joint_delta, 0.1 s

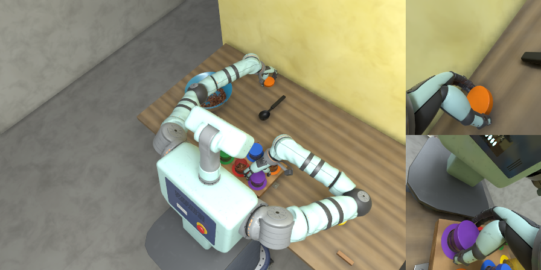R joints 72 43 -61 129 129 -88 -19, 266 -26 75, 0 0 -100, -77 64 0, 68, tips 13 -1 104, 18 80 105, 3 79 105. L joints 70 44 -45 53 79 -62 24, 719 284 12, 0 0 -100, -98 19 0, 58, tips 13 -4 104, 18 -74 105, 4 -76 105. Torso joints 193. Base. Camera -184 -394 1292, 31 46 -83, 70 -70 -13

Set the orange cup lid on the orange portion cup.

Rt500500500i500500500m500500500 L502507501516502487515498t500499500i500505500m500500500 B500500500
